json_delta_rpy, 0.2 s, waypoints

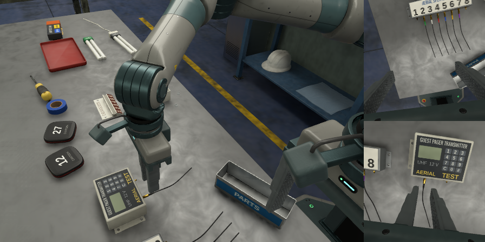R 721 -196 69, -1 0 -100, 5 -100 0, 25. L 596 94 221, 0 0 -100, 0 -100 0, 128. Camera 821 158 569, -33 -68 -66, -91 42 3

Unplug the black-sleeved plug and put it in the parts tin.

{"right": {"position": {"x": 3.3, "y": 1.5, "z": -13.1}, "rotation": {"roll": 0.1, "pitch": -0.4, "yaw": 0.1}}, "left": {"position": {"x": -0.8, "y": 0.0, "z": 0.1}, "rotation": {"roll": 0.0, "pitch": -0.1, "yaw": 0.0}}}
